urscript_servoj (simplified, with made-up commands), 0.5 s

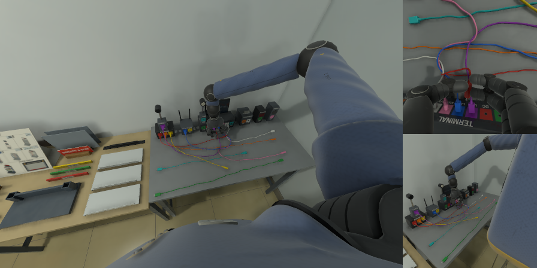R joints 93 35 -120 103 -70 -10 72, 726 -261 856, 3 -17 -98, 10 98 -17, 1, tips 0 -15 158, 15 8 159, -15 10 160. Torso joints 808. Base. Head -12 50. Camera 133 -22 1618, 62 -13 -77, -21 -98 0
servoj([1.6166, 0.6175, -2.0919, 1.7898, -1.2279, -0.1722, 1.2596])
rq_move(253)
set_thumb([0.000, -0.015, 0.158])
set_index([0.015, 0.008, 0.159])
set_middle([-0.015, 0.010, 0.160])
set_torso([0.808])
set_base([0.000, 0.000, 0.0000])
set_head([-0.2104, 0.8740])

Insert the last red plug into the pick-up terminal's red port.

servoj([1.5788, 0.5062, -2.0954, 1.6409, -1.1993, -0.1760, 1.0622])
rq_move(255)
set_thumb([0.000, 0.004, 0.146])
set_index([0.015, -0.007, 0.150])
set_middle([-0.015, -0.007, 0.150])
set_base([0.000, 0.000, 0.0003])
